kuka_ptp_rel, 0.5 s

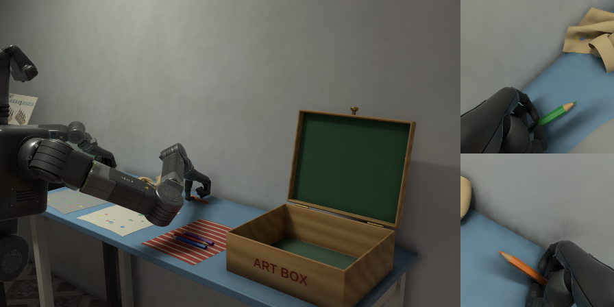R joints 60 37 -43 89 29 -82 50, 637 -283 2, 0 0 -100, 95 -32 0, 14, tips 17 26 106, 17 68 108, 6 43 74, -10 40 66, -21 39 60. L joints 90 42 -84 89 -120 57 -142, 635 182 35, 0 0 -100, -97 26 -1, 2, tips 18 -34 107, 19 -56 108, 6 -44 64, -10 -42 57, -22 -41 52. Torso joints 173. Base. Camera -765 -1268 615, 83 50 -25, 51 -86 -1

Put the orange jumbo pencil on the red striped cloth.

R: PTP_REL {A1 -0.07, A2 -0.24, A3 -0.36, A4 -0.39, A5 -0.49, A6 0.09, A7 -0.05}
R: GRIP(14.4)
L: GRIP(0.0)
